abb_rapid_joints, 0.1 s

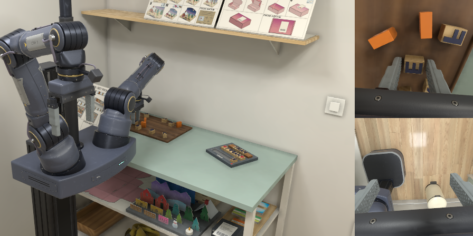R joints 12 6 3 65 -21 105 -15, 387 -401 501, 0 0 -100, 0 -100 0, 110. L joints 99 53 -38 69 50 56 -142, -193 670 31, 0 0 -100, 6 -100 0, 38. Torso joints 580. Base. Camera 1079 -1089 892, -46 81 -36, 86 51 5
T_ROB_R: MoveAbsJ [11.6,6.2,2.6,64.6,-20.8,105.0,-15.2], vmax, fine, tool0;
T_ROB_R: g_MoveTo 110.0;
T_ROB_L: MoveAbsJ [99.1,53.0,-37.8,68.6,49.7,55.8,-142.2], vmax, fine, tool0;
T_ROB_L: g_MoveTo 37.9;
Set_torso [579.6];
Set_base [0.0,0.0,0.0];

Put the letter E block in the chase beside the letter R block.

T_ROB_L: g_MoveTo 22.9;
Set_base [0.1,0.0,0.0];
